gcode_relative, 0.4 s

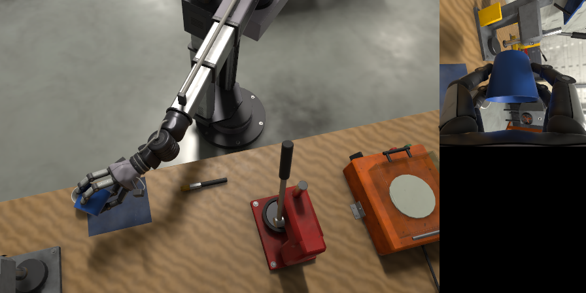R 84 -1002 182, -38 -90 -22, -29 -12 95, 59, tips 19 -38 146, 18 36 147, -18 37 146, -18 -38 146. Camera 498 -1049 1069, -20 38 -90, 85 52 3

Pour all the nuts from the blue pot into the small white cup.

G91 G1 X47.7 Y5.2 Z-23.3 A18.7 B22.0 C17.6 S44.0
